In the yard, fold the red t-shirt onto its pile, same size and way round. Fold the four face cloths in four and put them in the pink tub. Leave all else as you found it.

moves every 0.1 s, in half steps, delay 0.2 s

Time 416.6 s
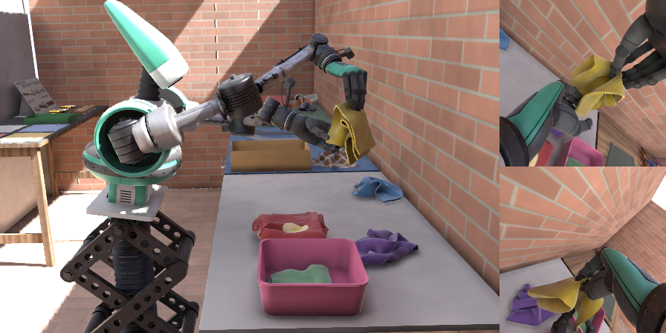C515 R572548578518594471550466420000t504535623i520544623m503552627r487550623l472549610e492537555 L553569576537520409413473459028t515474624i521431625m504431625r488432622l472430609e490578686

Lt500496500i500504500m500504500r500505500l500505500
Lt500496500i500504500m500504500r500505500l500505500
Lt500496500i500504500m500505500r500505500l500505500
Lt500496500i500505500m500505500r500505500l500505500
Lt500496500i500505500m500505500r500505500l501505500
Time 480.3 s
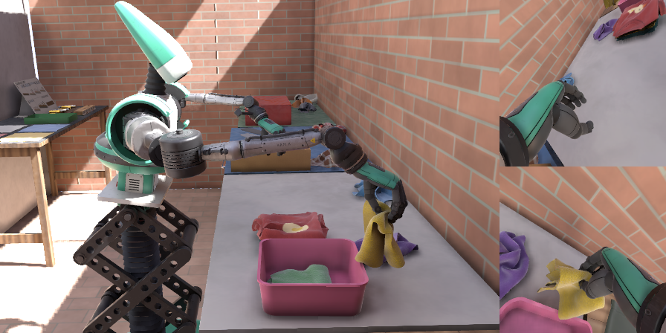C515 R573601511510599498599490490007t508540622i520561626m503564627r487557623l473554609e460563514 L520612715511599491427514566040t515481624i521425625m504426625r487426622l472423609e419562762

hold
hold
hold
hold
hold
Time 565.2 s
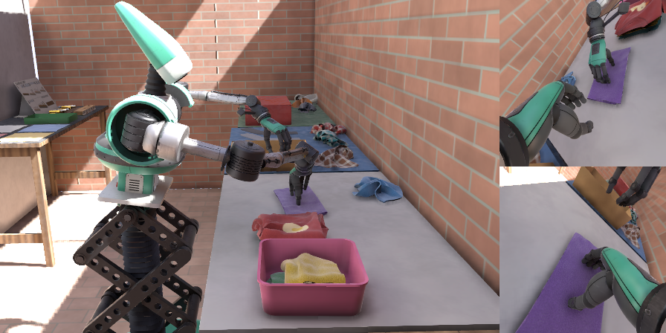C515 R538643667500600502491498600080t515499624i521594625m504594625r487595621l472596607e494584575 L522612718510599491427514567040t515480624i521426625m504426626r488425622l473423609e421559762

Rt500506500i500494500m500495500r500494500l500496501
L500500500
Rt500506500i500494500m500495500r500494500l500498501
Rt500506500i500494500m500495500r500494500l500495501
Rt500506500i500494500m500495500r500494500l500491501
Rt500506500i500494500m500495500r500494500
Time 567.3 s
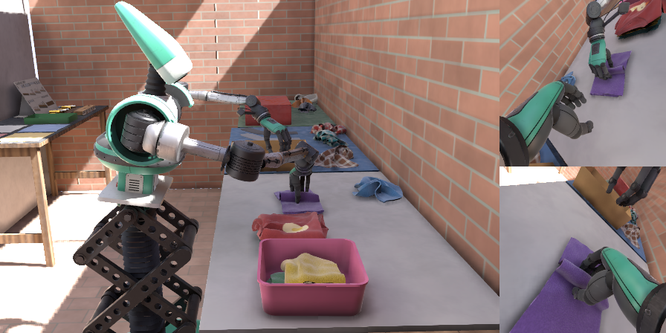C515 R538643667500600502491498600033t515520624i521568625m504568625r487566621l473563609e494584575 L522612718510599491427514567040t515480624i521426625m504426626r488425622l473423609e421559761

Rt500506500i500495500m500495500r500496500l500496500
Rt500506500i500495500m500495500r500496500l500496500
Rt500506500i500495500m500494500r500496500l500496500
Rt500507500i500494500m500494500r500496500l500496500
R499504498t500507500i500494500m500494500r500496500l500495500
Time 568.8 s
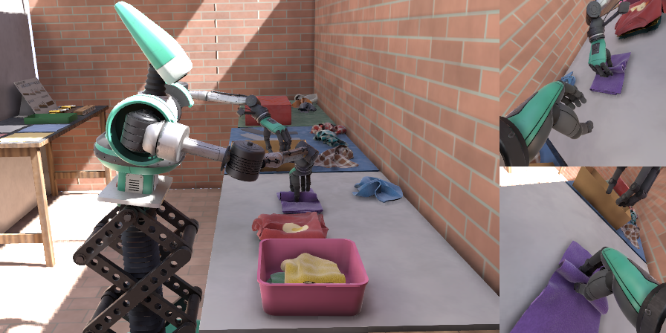C515 R537643667500600503491498600009t516530625i523553626m504555626r487549622l473549609e494584575 L522612718510599491427514567040t515480624i521426625m504426626r488425622l473423609e421559762

Rt504540481i496478490m501487494
Rt504540481
Rt504541480i496476489m502487494
Ri497476489m503487494
hold
Rt505542480i497476489m503486494
hold
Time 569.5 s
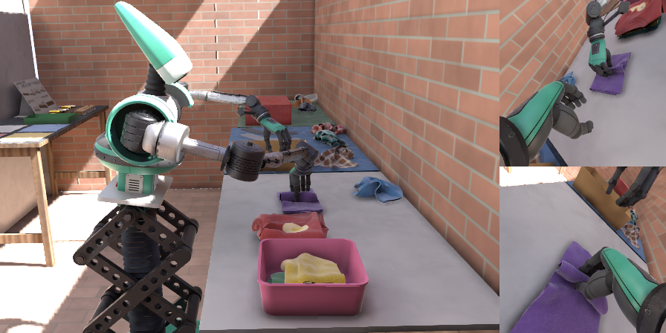C515 R537643667500600503491497600007t515531625i522553626m502553626r487548622l473549609e494584575 L522612718510599491427514567040t515480624i521426625m504426626r488425622l473423609e421559761

Ri497475488m501486493
hold
Rt504543479
Rm500486493
hold
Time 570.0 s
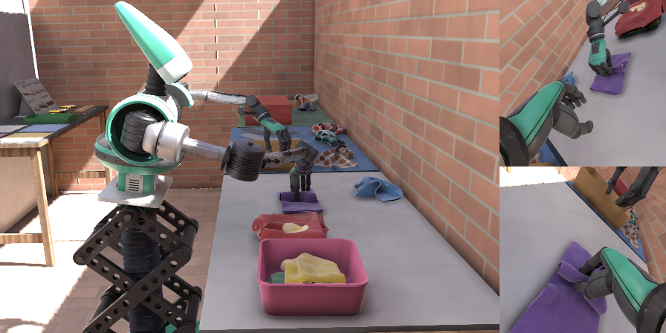C515 R537643667500600503491497600006t516531625i522552626m505552626r487548622l473549609e494584575 L522612718510599491427514567040t515480624i521426625m504426626r488425622l473423609e421559762

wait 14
R501498497
R501486497
R501474497
R500464500
R500458500502500499500
R499456498
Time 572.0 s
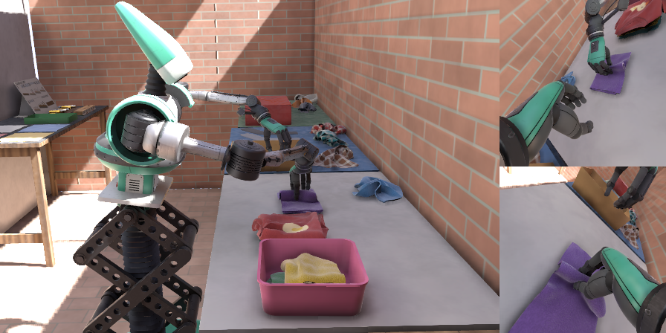C515 R538640666500600502491498600006t516531625i522552626m505552627r487548622l473549609e494583574 L522612718510599491427514567040t515480624i521426625m504426626r488425622l473423609e421559761

R500458496
R500456496501502502500
R500456496e504476489
R499458494501502502500e503478488
R499458494502504499500e504476485
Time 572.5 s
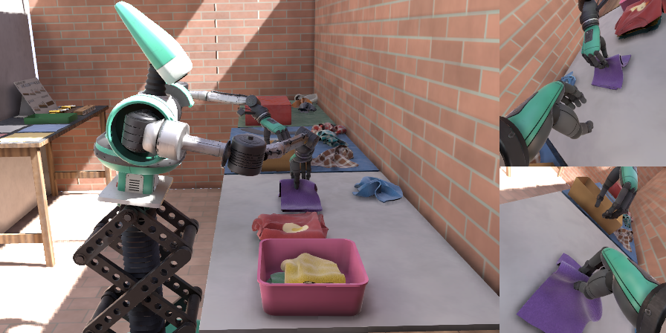C515 R538629666500600504492496600006t516531625i522552626m505552627r487548622l473549609e495579572 L522612718510599491427514566040t515480624i521426625m504426626r488425622l473423609e421559761

R500458491502506499500e503478483
R501458488500506500500
R501458488501506502500
R500458487503506501500
R500460487502508499500
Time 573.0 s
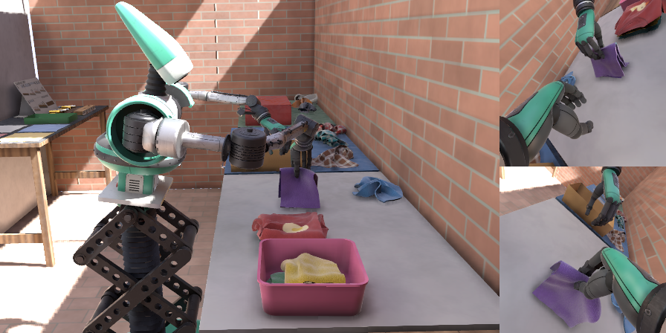C515 R538618664500600505495495600006t516531625i522552626m505552627r487548622l473549609e496573568 L522612718510599491427514567040t515480624i521426625m504426626r488425622l473423609e421559761

R502462486500508500500
R500468487501506502500
R499476489501506502500
R500482491
R500488496
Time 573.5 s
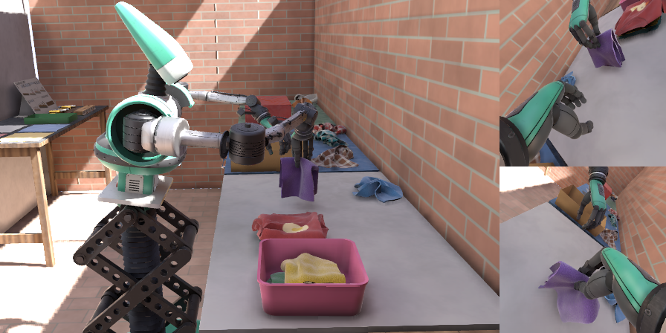C515 R538608661500600507502493600006t515531625i522552626m505553627r487548622l473549609e495569564 L522612718510599491427514566040t515480624i521426625m504426626r488425622l473423609e421559761

Rt505543479
hold
hold
hold
hold
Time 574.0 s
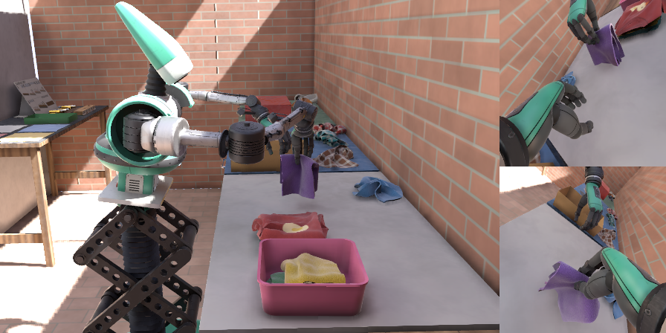C515 R538606659500600507503493600006t515531625i522552626m505553627r487548622l473549609e495568562 L522612718510599491427514567040t515480624i521426625m504426626r488425622l473423609e421559761

hold
hold
R503488483502508499500
R507478463502516499500
R512466443502522499500e484478445
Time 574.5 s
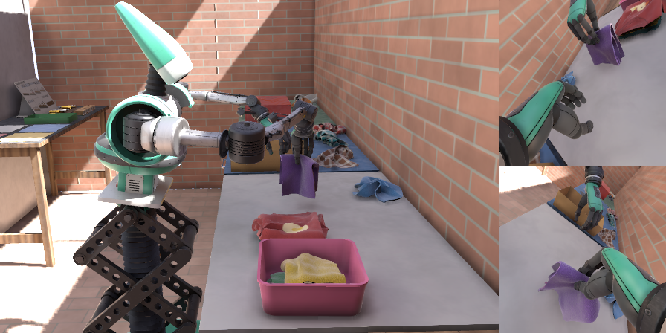C515 R538606659500600507503493600006t515531625i522552626m505553627r487548622l473549609e495568562 L522612718510599491427514567040t515480624i521426625m504426626r488425622l473423609e421559761

R512462434500524500500e480474441
R515460426500526500500e477476438
R515464421500528500500e475482439
R519466420500530500500e470484439
R518472418500530500500e468486442
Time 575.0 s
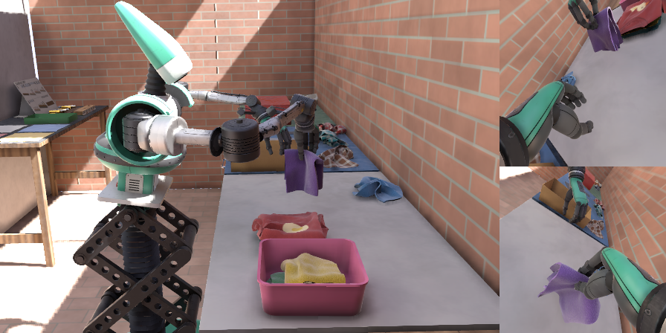C515 R541598645502600508522492597006t514531625i522552626m505553627r487548622l473549609e491564549 L522612718510599491427514566040t515480624i521426625m504426626r488425622l473423609e421559761

R520476417500528500500e465488446
R521482416500528500500e465490450
R521484416500528500500e464492453
R523486415500530500500e463494456
R525486414500530500500e466494461
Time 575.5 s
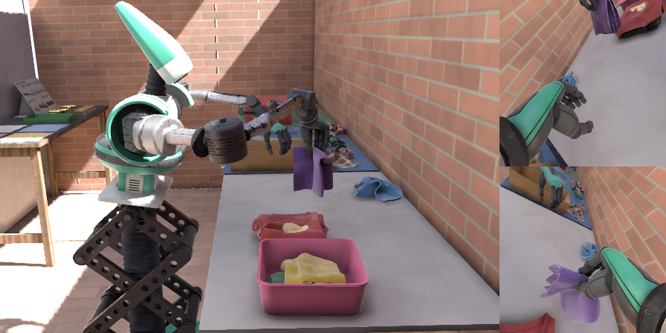C515 R546591624505600508546491588006t512531625i522551626m505553627r487549622l473549609e483561534 L522612718510599491427514566040t515480624i521426625m504426626r488425622l473423609e421559761

R525488414500528500500m501484492e465492464
R525492414500528500500
R526490416500528500500
R525494414500528500500t510544479i496476488
R525496414500526500500
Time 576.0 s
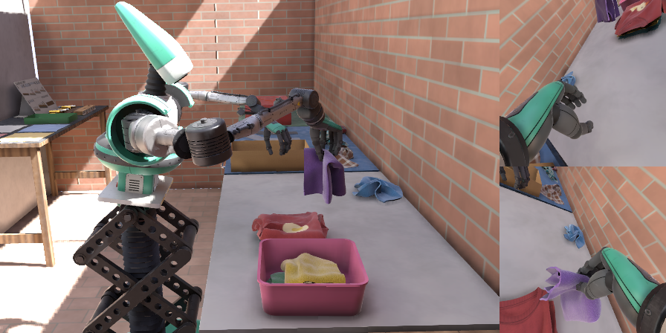C515 R552588602507599508568490573005t510532625i522551626m501552627r487549623l473549609e473559524 L522612718510599491427514567040t515480624i521426625m504426626r488425622l473423609e421559761

R528498415499526498500
R529500417499526498500
R530500414500526500500
R530502414498526501500e487496491
R530502416498526501500e490494494
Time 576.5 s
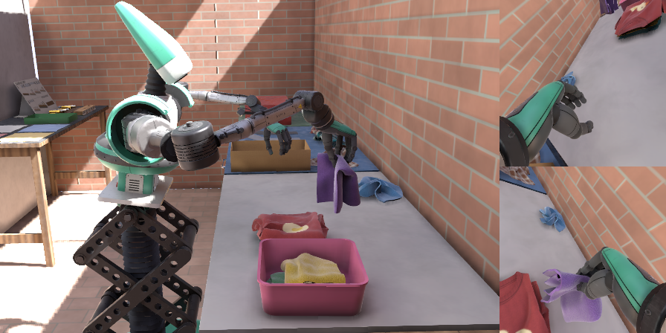C515 R559587579509599506583489555004t509532625i522550626m501553627r487550623l473549609e467560518 L522612718510599491427514567040t515480624i521426625m504426626r488425622l473423609e421559761

R530502416500526500500e490496494
R530502414500526500500t512544479
R530504414499526498500
R529504417499524498500
R526506416500522500500r502492496
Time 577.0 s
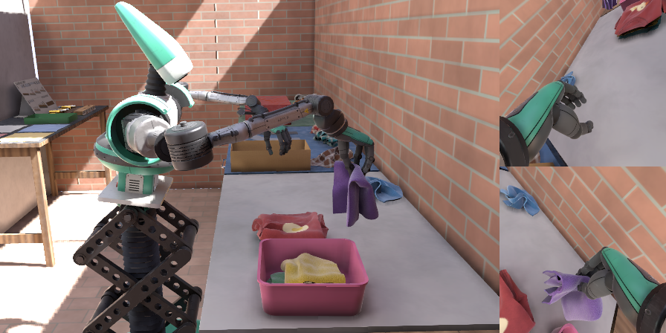C515 R567588557509599504593490534004t507532624i522549625m501553627r487550623l473549609e464559516 L522613718510599491427514567040t515480624i521426625m504426626r488425622l473423609e421559761

R524506417500522500500m504484492
R522508418498522501500
R518512418497522499500
R516518419499522498500m499483491e500498500
R515526417500520500500
